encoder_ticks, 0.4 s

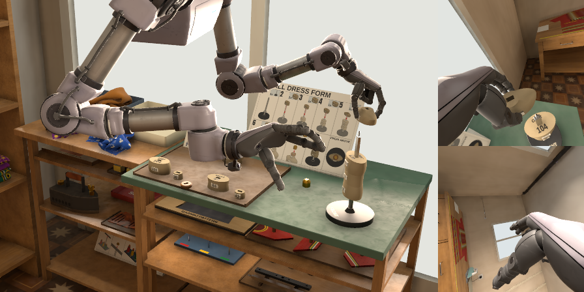R joints -40 14 138 97 17 -132, 381 -298 401, 80 -52 -32, 58 49 65, 96, tips 15 -12 123, 26 105 124, 5 106 125, -16 106 122, -40 102 103. L joints 2 10 115 6 -78 31, 491 311 327, 9 -23 -97, -92 -38 1, 44, tips 15 -16 124, 23 -75 125, 5 -75 125, -12 -43 56, -28 -40 51. Torso joints 711. Base. Camera 526 -1415 896, -26 89 -38, 96 28 2
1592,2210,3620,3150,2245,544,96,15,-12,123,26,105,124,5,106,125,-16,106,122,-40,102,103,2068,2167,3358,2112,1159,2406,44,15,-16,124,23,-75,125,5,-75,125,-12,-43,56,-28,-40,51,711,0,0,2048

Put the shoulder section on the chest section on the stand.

1592,2210,3620,3150,2245,544,96,15,-12,123,26,105,124,5,106,125,-16,106,122,-40,102,103,2052,2073,3379,2035,1153,2365,29,17,-45,117,22,-59,122,5,-60,121,-12,-43,56,-28,-40,51,711,0,0,2048
